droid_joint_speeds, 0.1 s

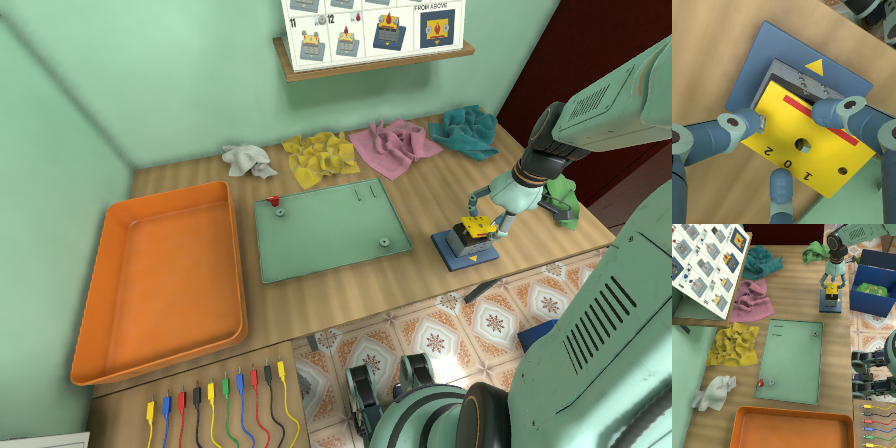R joints 33 10 115 8 46 -132, 333 -221 118, 0 0 -100, -7 100 0, 48, tips 0 -27 146, 30 12 146, -33 17 146. Torso joints 196. Base. Camera 47 197 633, 55 -10 -83, -18 -98 0

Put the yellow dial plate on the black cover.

[0.00, 0.00, 0.00, 0.00, 0.00, 0.00, 0.65, 0.000, -0.071, 0.005, 0.050, 0.030, 0.005, -0.037, 0.023, 0.002, 0.000, 0.000, 0.000, 0.00]
